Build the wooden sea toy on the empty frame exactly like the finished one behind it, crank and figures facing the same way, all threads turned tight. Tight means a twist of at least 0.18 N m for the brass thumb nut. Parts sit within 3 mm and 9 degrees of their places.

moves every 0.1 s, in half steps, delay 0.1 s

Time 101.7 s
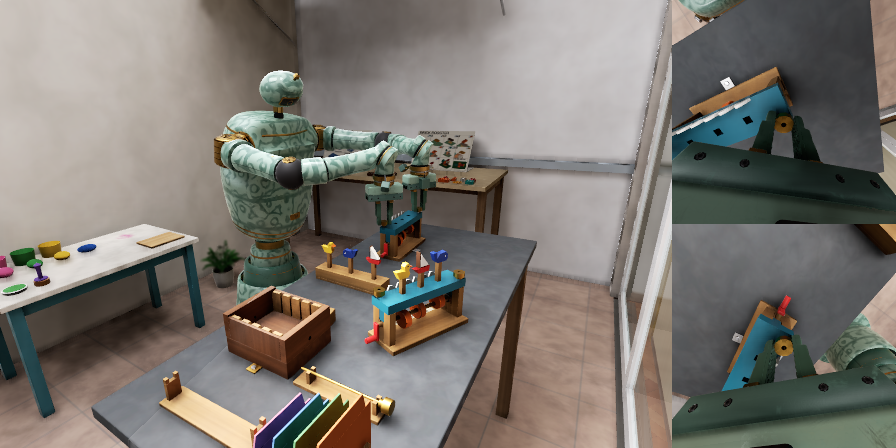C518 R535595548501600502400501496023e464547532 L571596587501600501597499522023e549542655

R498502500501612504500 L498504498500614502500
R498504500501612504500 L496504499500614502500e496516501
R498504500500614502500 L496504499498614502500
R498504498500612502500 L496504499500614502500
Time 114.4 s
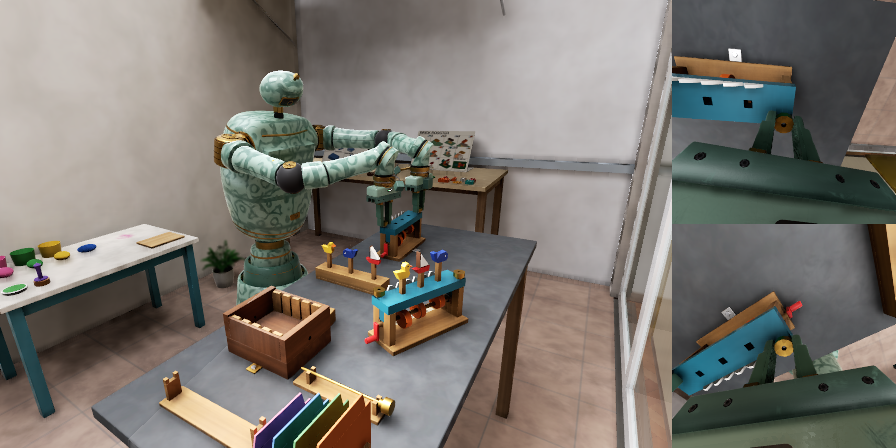C518 R535595548501600502420502439023e464551533 L571597587501600502568498573023e549539655

R498500500500612502500 L498500500498614502500
R498500500501612504500 L498500500498614502500
R498500500501614504500 L498500500500612502500
R498500500500614502500 L496500501500612502500
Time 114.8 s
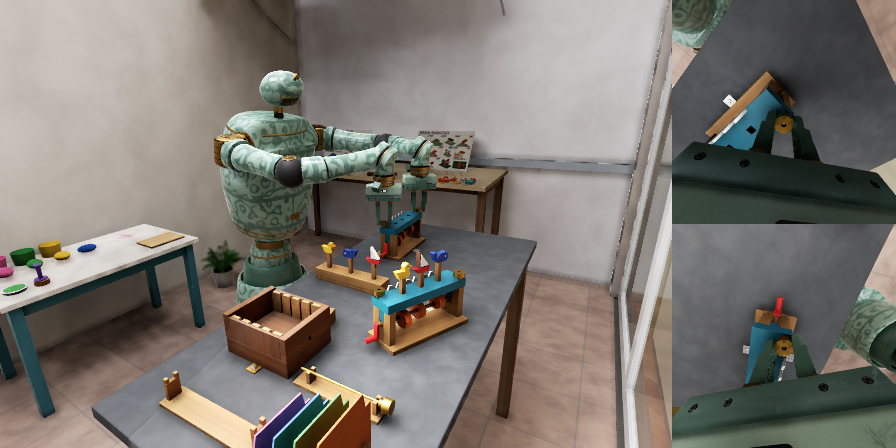C518 R535595548501600502401501516024e464547531 L571597587501600501600499501023e549544655

R498500500500612502500 L496500501500612502500e498512498
R498500500500612502500 L496500501500614502500
R498500500500614502500 L496500501500614502500
R498500500500612502500 L496500501500614502500
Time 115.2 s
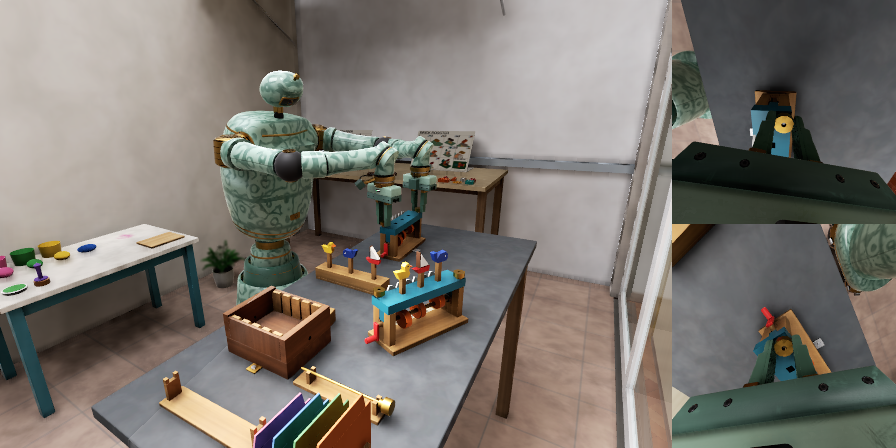C518 R535595548501600501444499583023e464542531 L572597587501600501570500429023e549547654

R498502498500612502500 L494500501500614502500
R498502498500614502500 L494500501500614502500
R498502498500614502500 L494500501500614502500
R498502498500612502500 L494500501500612502500
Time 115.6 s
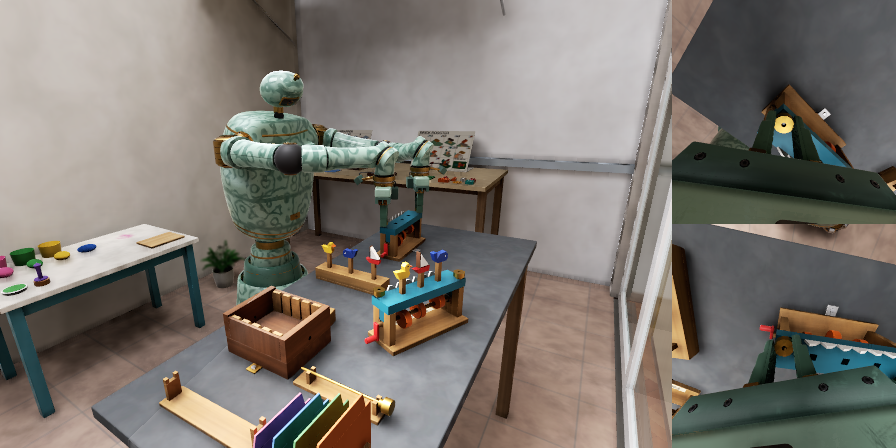C518 R535595548501600502522498598023e464537531 L572597587501600501496501400023e548551654

R497502496500612502500 L494500501500612502500
R497502496498614502500 L494500503500614502500
R497502496498612502500 L494502503500612502500
R497502496498614502500 L494502503500614502500
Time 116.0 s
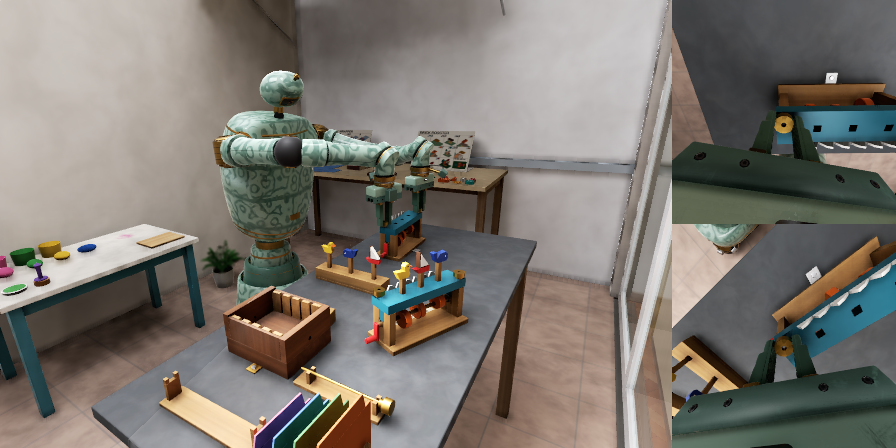C518 R535595548501600502590498543023e465532531 L572597587501600501419502442023e546554653

R497502496498612502500 L494502503500614502500
R495502495498604502511 L494502503500606502511
R495502495498568502500 L496502503502568502500
R495502497498528502500 L496500503
